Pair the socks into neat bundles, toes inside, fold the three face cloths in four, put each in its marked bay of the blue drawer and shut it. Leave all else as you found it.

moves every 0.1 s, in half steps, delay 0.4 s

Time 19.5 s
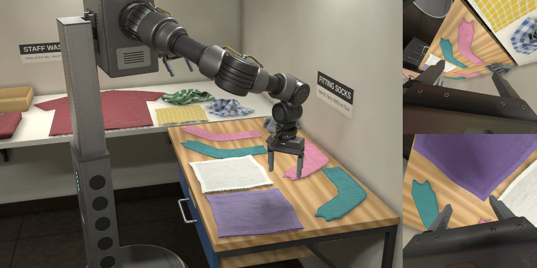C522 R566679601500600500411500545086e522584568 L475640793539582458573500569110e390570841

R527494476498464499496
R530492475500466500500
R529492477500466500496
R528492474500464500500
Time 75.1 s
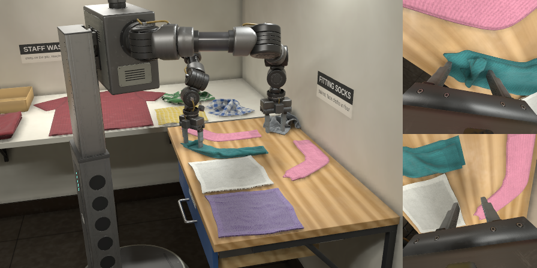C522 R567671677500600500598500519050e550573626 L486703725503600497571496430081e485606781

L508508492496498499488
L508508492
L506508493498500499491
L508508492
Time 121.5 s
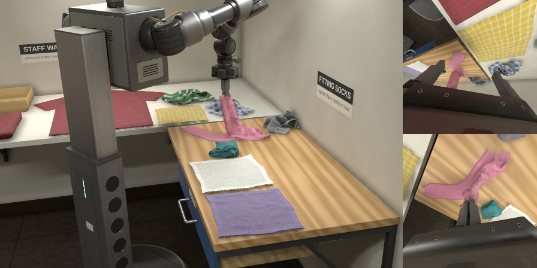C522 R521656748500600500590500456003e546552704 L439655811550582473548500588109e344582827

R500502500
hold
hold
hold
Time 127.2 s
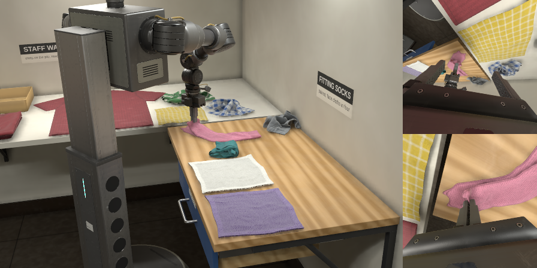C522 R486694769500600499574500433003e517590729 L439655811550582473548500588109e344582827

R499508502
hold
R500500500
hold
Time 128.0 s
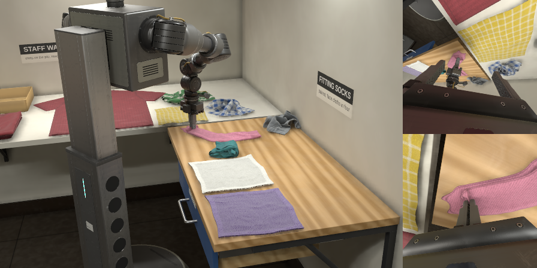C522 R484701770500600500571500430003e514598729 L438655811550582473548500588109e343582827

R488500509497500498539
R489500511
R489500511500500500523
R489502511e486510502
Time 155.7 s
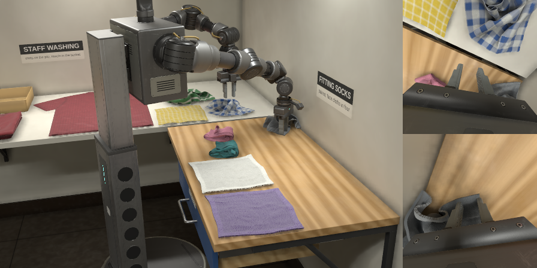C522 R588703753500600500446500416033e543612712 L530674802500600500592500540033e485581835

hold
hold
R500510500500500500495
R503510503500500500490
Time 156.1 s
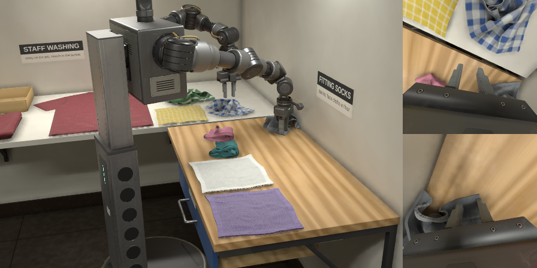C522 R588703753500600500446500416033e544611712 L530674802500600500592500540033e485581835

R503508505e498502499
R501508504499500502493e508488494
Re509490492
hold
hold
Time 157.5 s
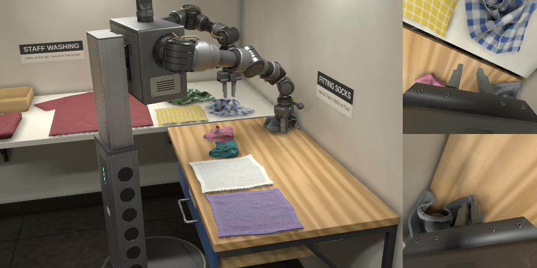C522 R589703754500600500446500416007e545609712 L530674802500600500592500540033e485581835

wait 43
R497504491499502502500
R497498484499506502500
R497488470500512500500e543470464
R497476459500516500500e557464443
R498474449500518500495
R497480444500518500500
R496490442499518502500
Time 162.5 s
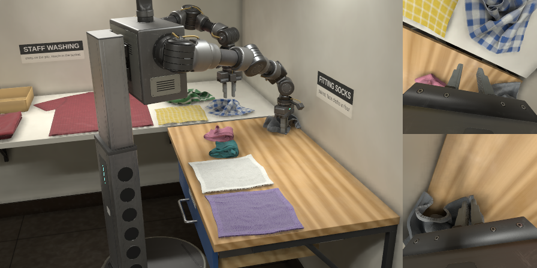C522 R589702752500600500442500418007e549606708 L530674802500600500592500540033e485581835

R497492444499518502500
R497494444500518500500
R498494442500518500500
R498498441499516502500
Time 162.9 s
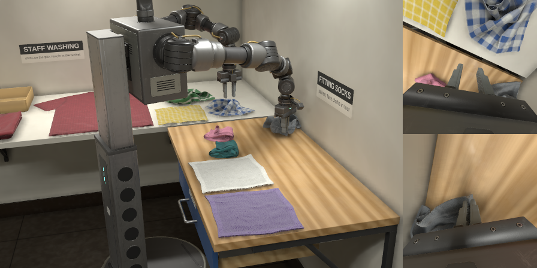C522 R588698741500600501432500426004e561600693 L530674802500600500592500540033e485581835

R498498441499516502500
R498498442500516500500
R498498442500516500500
R500500443499516502500
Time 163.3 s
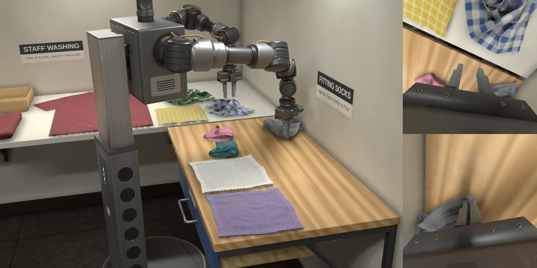C522 R588697729500600500424500435004e568598679 L530674802500600500592500540033e485581835

R499500445499514502500
R499500458500510500500
R499500472500506500500
hold
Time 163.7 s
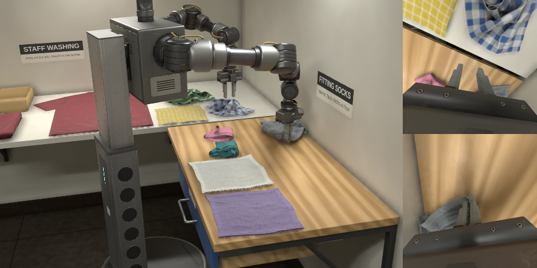C522 R588697718500600501417500444004e572598667 L530674802500600500592500540033e485581835

hold
R500500500500502500500
hold
hold
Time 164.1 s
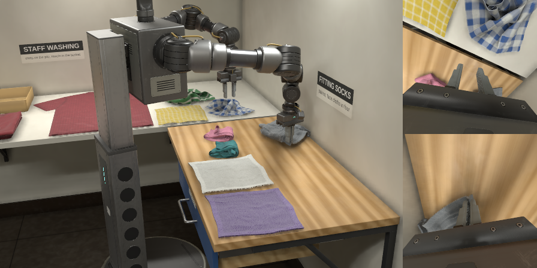C522 R588697711500600501415500448004e573598660 L530674802500600500592500540033e485581835

hold
L508502490500496500500
L516504476498490499503e521496480
L533506452500480500500
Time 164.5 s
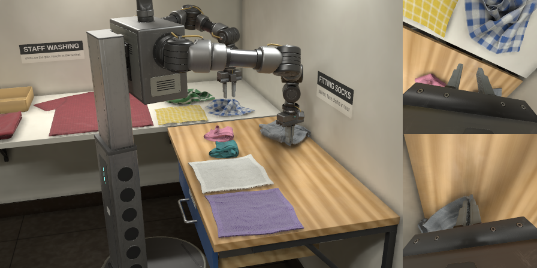C522 R588697711500600501414500448004e573598660 L530674802500600500592500540033e485581835

L545508433500470500500
L551512420500466500500
L553510421500464500500e560500425
L553510422500466500500e557496422
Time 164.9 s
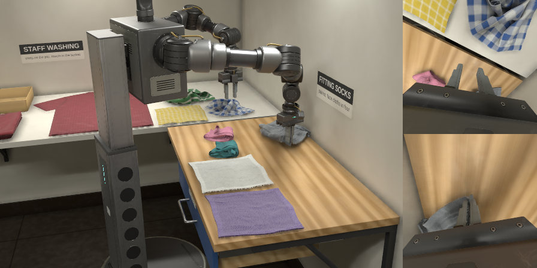C522 R588697712500600500414500448004e573598660 L533674798500600500589500546036e489580831

L553508421501466498503
L551510420501466498500
L553510421500464500500
L553512422500464500500
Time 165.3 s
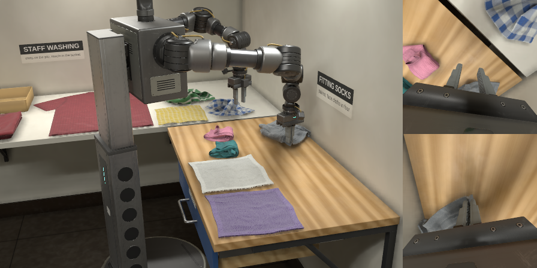C522 R588697711500600501414500448004e573598660 L545677780499600500573500568036e501582816

L550510424500466500500e538512409
L538508441500476500500e527500425
L525504462501484498500e518496451
L512502483e507500479
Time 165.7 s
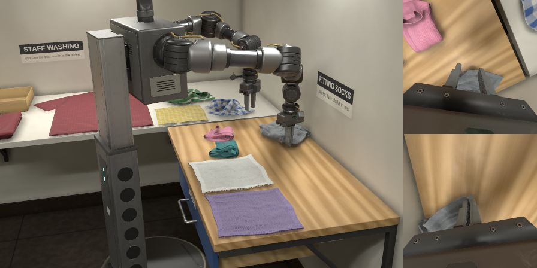C522 R588697711500600501414500448004e573598660 L555679766499600500556500583039e510587800

Re501492504 Le502500494
hold
hold
hold
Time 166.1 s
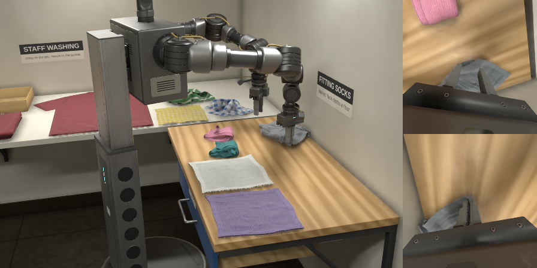C522 R588697711500600501414500448004e573598660 L560680756500600500545500589039e514587788

L498500499500504500500
L496500499500510500500
L493502496500520500500
L492504493500530500496
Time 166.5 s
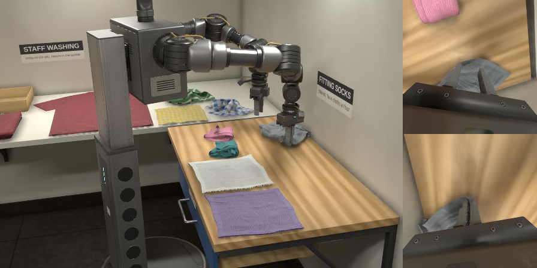C522 R588697711500600500414500448004e573597660 L560680757500600500545500589039e514587788

L492506493500534500500
L492508493500536500494
L494512494500536500500
L494514494500536500500
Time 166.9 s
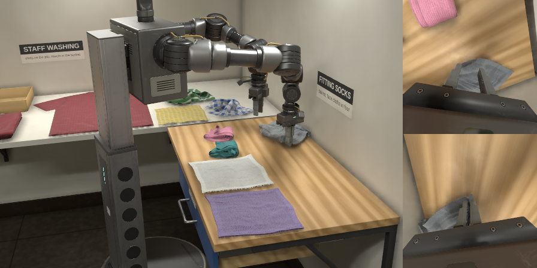C522 R588697711500600501414500448004e573597660 L559681756500600500556500583039e514586788

L496518494498534499500
L495518496500534500497
L497520497500534500500e503500490
L497522495500536500500e506500487
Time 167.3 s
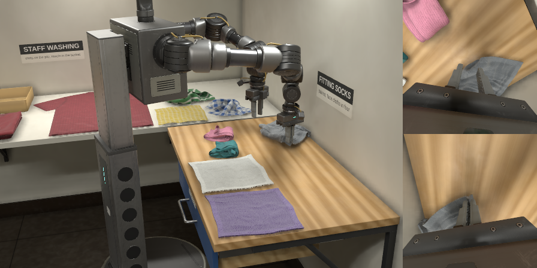C522 R588697711500600501414500448004e573597660 L558683755500600500575500566033e514586788

L499522497500536500500
L501524498500536500496
L501524498500534500500
L499526497500534500500
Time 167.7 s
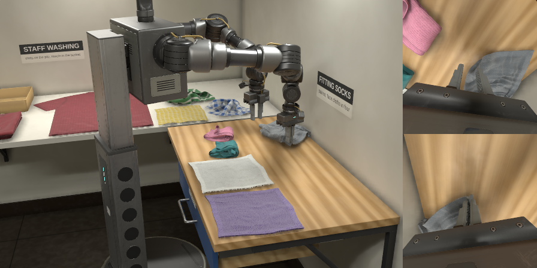C522 R588697711500600501414500448004e573597660 L557687754500600500589500546030e515587786

L501526498500532500500e499526496
L501528498500528500500e498538499
L503532499500516500500e497536495
L506534502500506500497
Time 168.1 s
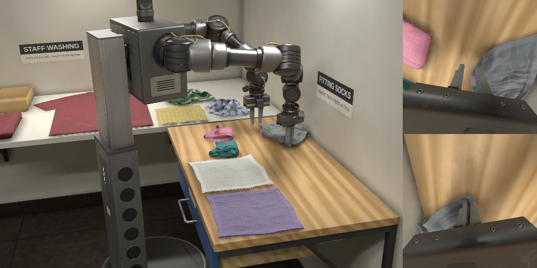C522 R588697711500600501414500448004e573597660 L557692753500600500597500522026e515589784

L510532501500502500497
L515528501
L513522500e498528487
L506516500e495524496
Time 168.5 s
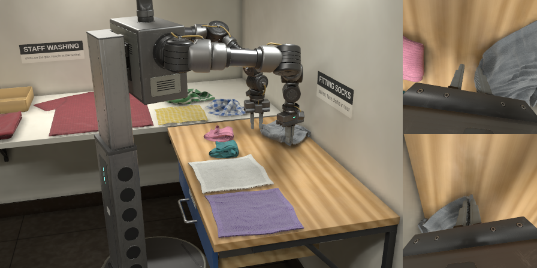C522 R588697711500600501414500448004e573597660 L558699753499600500600501509025e515596782

hold
hold
hold
hold
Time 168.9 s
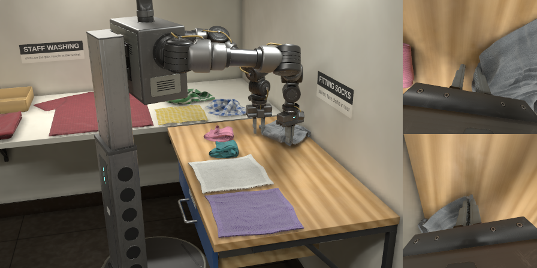C522 R587697711500600501414500448004e573597660 L560703753500600500600500509022e515601780

hold
L496508499
L490508497
L482508492
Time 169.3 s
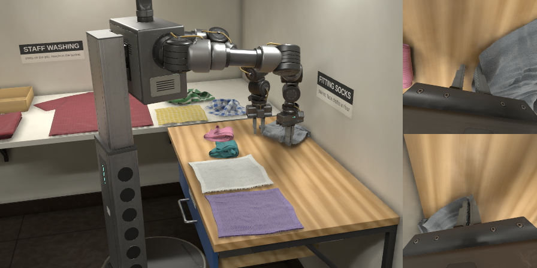C522 R587697711500600501414500448004e573597660 L560703753500600500600500509022e515601780

L473508487
L467508485
L465508484
L464508486
L466508487
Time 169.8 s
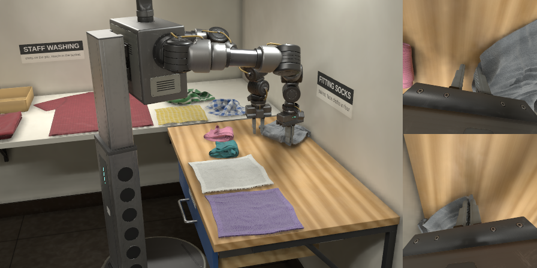C522 R588697711500600501414500448004e573597660 L558703752501600501600499509023e515601782

L466508487
L467508485
L472508489
R500500500 L481508494
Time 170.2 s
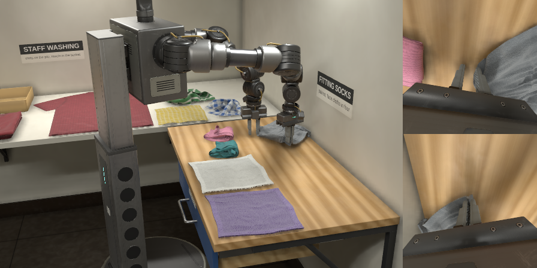C522 R588697711500600501414500448004e573597660 L553703750501600500600499509023e514600785

L489508496
hold
hold
L496500499
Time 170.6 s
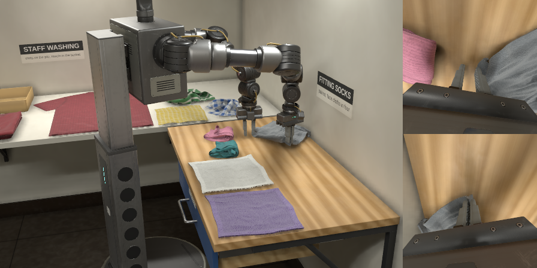C522 R587697711500600501414500448004e573597660 L548703747501600500600499509023e514601786

L500494500499500502504
L508494502
L513496506499500502508
L516498507
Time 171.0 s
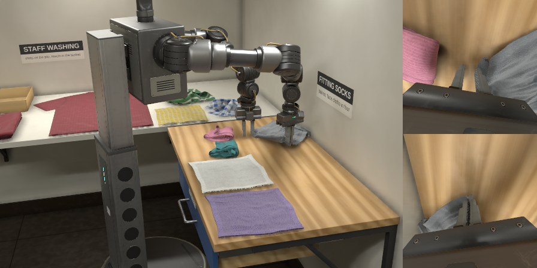C522 R587697711500600501414500448004e573597660 L547702747501600500600499509023e514601786

L519498506500500500503
L519500506
L515502505
L510510501
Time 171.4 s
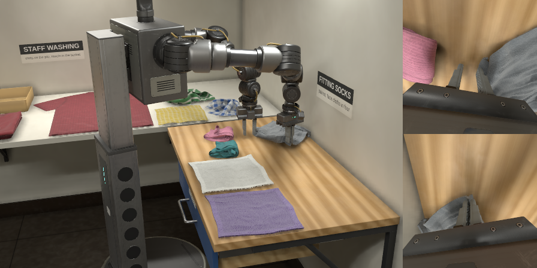C522 R588697711500600501414500448004e573597660 L550702748500600500600500509031e514600785

L506514500
hold
L500508500
hold
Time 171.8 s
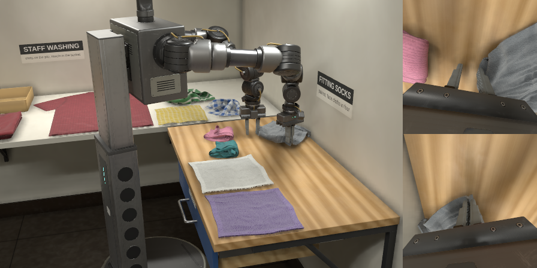C522 R588697711500600501414500448004e573597660 L553702749500600500600500509034e514601783

hold
L494508498499486502497
L489508496499474502495
L487508496499466502500
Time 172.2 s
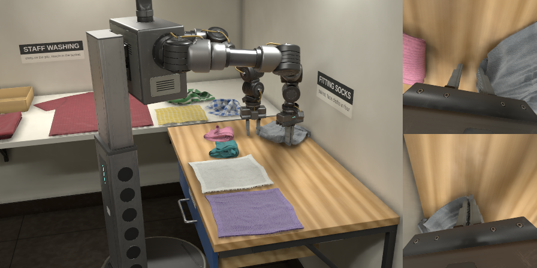C522 R587697711500600501414500448004e573597660 L553703749501600500600499509033e514601783

L484508497499466502496
L482508496499466502500
L482508498499466504496
L484508499499464504500e496510507
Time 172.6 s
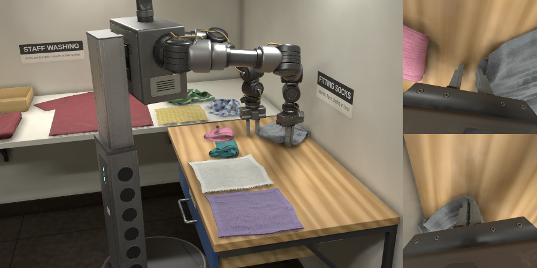C522 R588697711500600501414500448004e573597660 L552703748501600500597499523029e514602784

L484508499499464502500
L482508498499466502500
L480508498499466504500
L479508500499466504500
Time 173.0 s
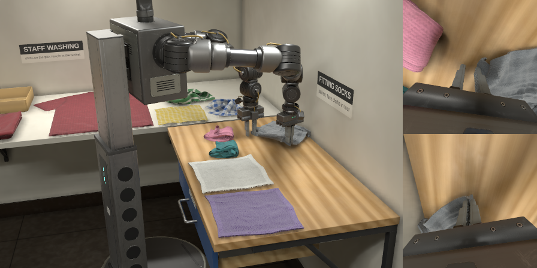C522 R587697711500600501414500448004e573597660 L550703747501600500589499545022e513604786

L479508500499466504500
L481506500501470503500
L484504499499474502500
L484500499500484500500
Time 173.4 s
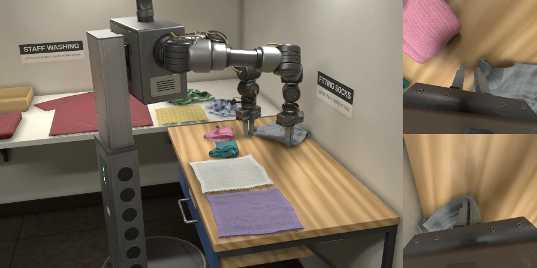C522 R587697712499600501414500448004e573597660 L547703746501600500576499564021e512606788

L484500499
L488498498
hold
hold
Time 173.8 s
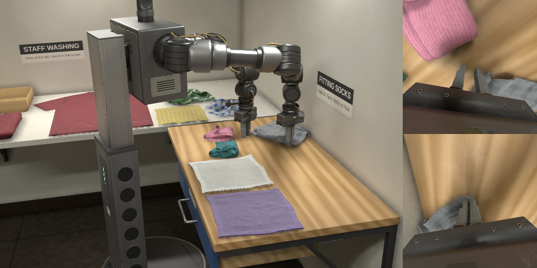C522 R588697711500600501414500448004e573597660 L544704746500600500564500577021e511609790

hold
L499496502500506500500
L501490503500512500504
L503478505500524500500
L503468505500532500503
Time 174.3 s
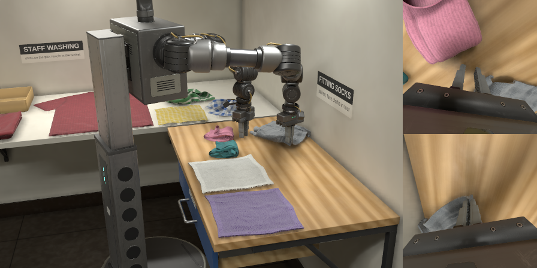C522 R588697711500600501414500448004e573597660 L542704746500600500564500577021e511609791

L504466508500538500500e507460504
L504470508500540500500
L504478506500540500500
L504486506500540500500
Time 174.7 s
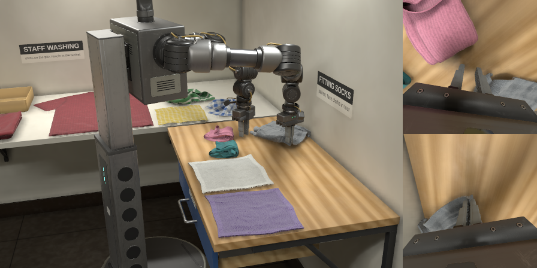C522 R588697711500600501414500448004e573597660 L543701747500600500572500569029e511605792

L504490506499540502500
L505492504500540500503
L505492504500540500500
L505492504500538500504
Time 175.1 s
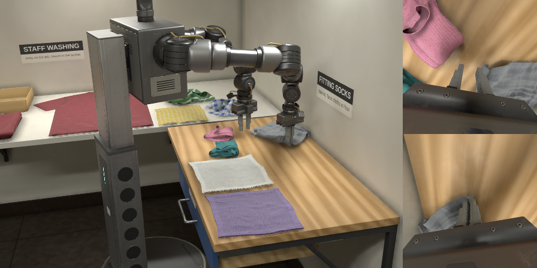C522 R588697711500600501414500448004e573597660 L544695748500600500589500546028e512599793

L506492506500538500500
L506494506500540500500
L507494504500540500500
L507494504500540500500
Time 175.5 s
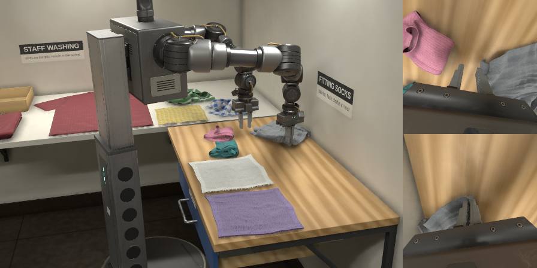C522 R588697711500600501414500448004e573597660 L545693749500600500598500520032e512596792

L507494504500540500500e504482493
L506496506500538500503e504480493
L509494505500540500500
L509494505500540500500
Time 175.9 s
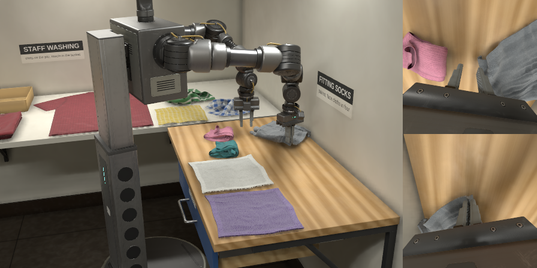C522 R588697711500600501414500448004e573597660 L546692750500600500600500492032e513593792

L509496505500540500500
L507498504500540500500
L509496505500538500500
L510496508500538500500
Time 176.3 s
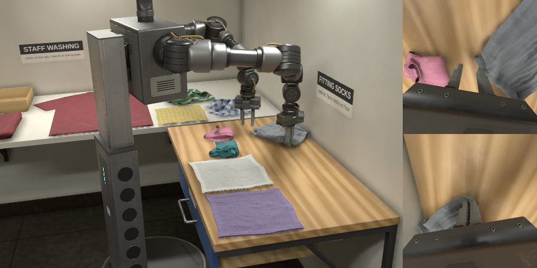C522 R588697711500600501414500448004e573597660 L548691751500600500593500464036e513589790

L511498506498540499500
L509498505500540500503
L509498505500540500500
L511498504500538500500
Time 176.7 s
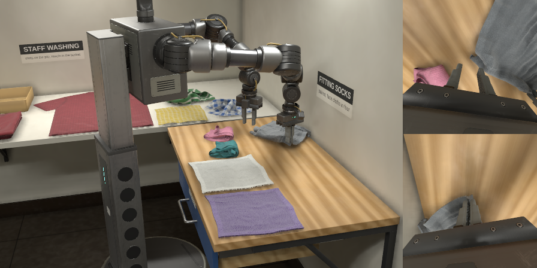C522 R588697711500600501414500448004e573597660 L550690752500600500580501440035e514587789

L509500505500528500500
L504500501500518500500
hold
hold
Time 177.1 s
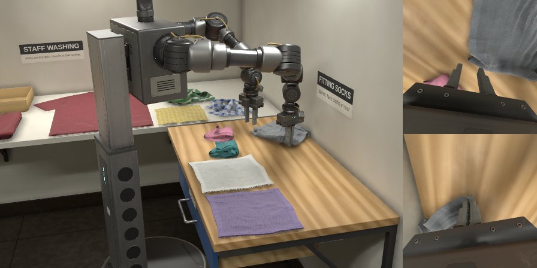C522 R588697711500600501414500448004e573597660 L552690753500600500560500420038e514585787

hold
L500504500498502499500
L500512500496502499500
L499522497495504496500
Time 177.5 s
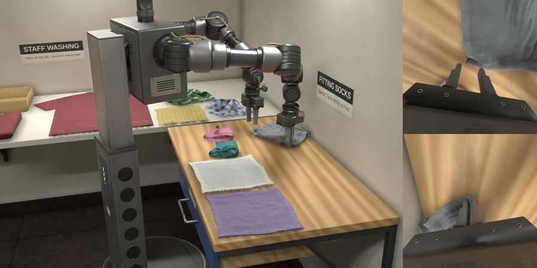C522 R588697711500600501414500448004e573597660 L553690754500600500551500414038e514585787

L499532496493506496500
L499536496493506496500
L499538497493504496500
L500536500
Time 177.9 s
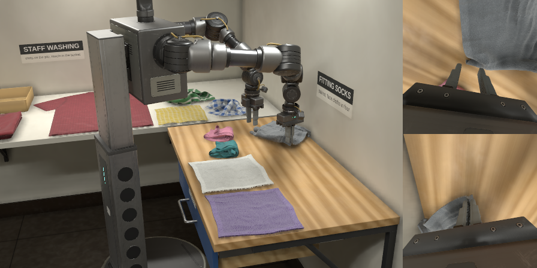C522 R588697711500600501414500448004e573597660 L552693753501600497549497413038e514586788

L502534501498502499500
L502526501
L502518501
L500510500
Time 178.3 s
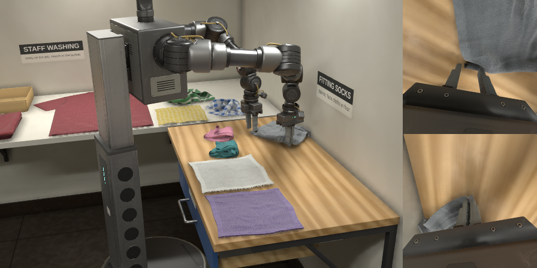C522 R588697711500600501414500448004e573597660 L552700753503600494546493412038e513592790

hold
hold
L503508499502500501493
L504508495502500501487e500514494
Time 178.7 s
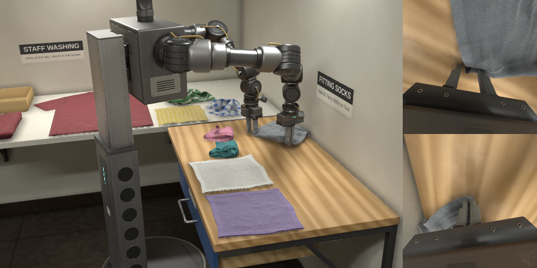C522 R587697711500600501414500448004e573597660 L553703753503600493546493411038e513595789

L504508493
L501508496501500503490
L501508496
L501508498502498501494
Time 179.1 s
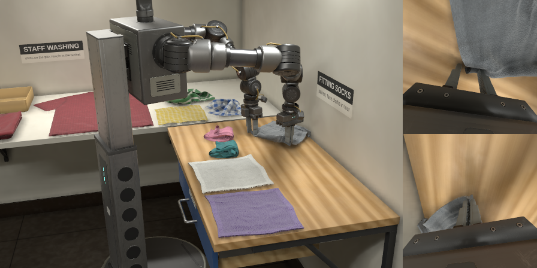C522 R587697711500600501414500448004e573597660 L554703752504600493545492411026e513596789

L502508494
L501508496502500501494
L502508494
L502510494501500503495
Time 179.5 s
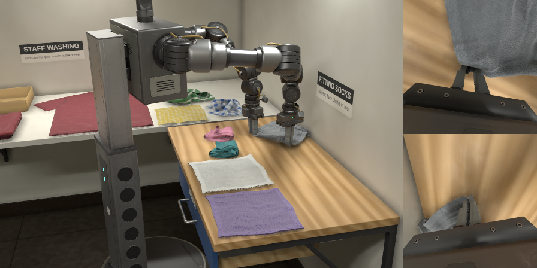C522 R587697711500600501414500448004e573597660 L554703751504600493546492411015e514596788

L502510494501500503495
hold
hold
hold
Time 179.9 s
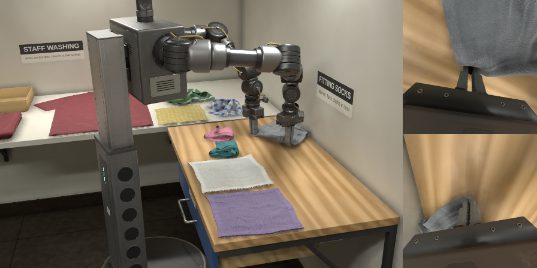C522 R587697711500600501414500448004e573597660 L555703750503600494546493411006e514597787

hold
R502500501500498500500 L501504498500498500500
R500498500 L500498500502496501500
R498492499500496500500 L501484503503490503500
R497486497500492500500 L503470505505486504490
R495478496500488500500 L504452508507480504500
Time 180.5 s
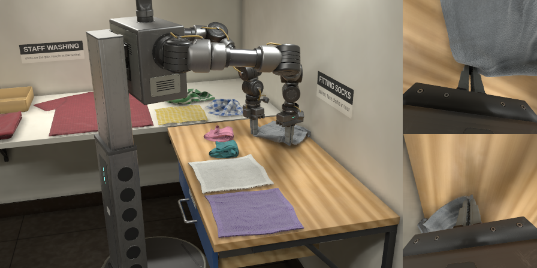C522 R587697711500600501415500448004e573597660 L555702750503600494546493411005e514596786

R495470496500488500500 L505440510507478504500
R496462499 L507434511505486504500
R498456499500500500500 L510434509503496503500
R498450499498504499500 L510436509501504503500
